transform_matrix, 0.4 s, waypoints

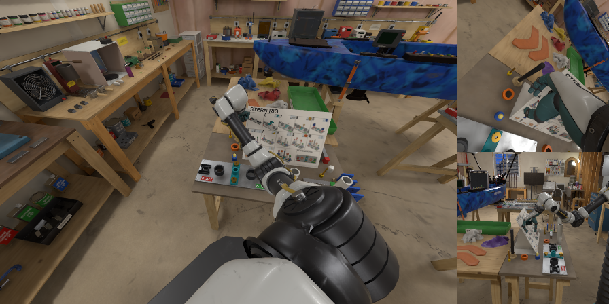R 494 -507 1065, -10 3 -99, 58 -81 -8, 34, tips 14 22 125, 24 71 125, 6 71 125, -10 40 66, -21 39 60. Base. Head -41 47. Camera 55 -58 1546, 51 -45 -73, -66 -75 0
matrix: 0.808 0.581 -0.098 0.494 0.586 -0.810 0.031 -0.507 -0.062 -0.083 -0.995 1.065; gripper: 0.034; thumb: 0.014 0.022 0.125; index: 0.024 0.071 0.125; middle: 0.006 0.071 0.125; ring: -0.010 0.040 0.066; little: -0.021 0.039 0.060
base: 0.000 0.000 0.000
head: -0.720 0.817

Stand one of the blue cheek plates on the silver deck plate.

matrix: 0.809 0.580 -0.096 0.492 0.585 -0.810 0.031 -0.508 -0.060 -0.082 -0.995 1.065; little: -0.021 0.040 0.059
base: -0.036 -0.003 -0.134
head: -0.717 0.818
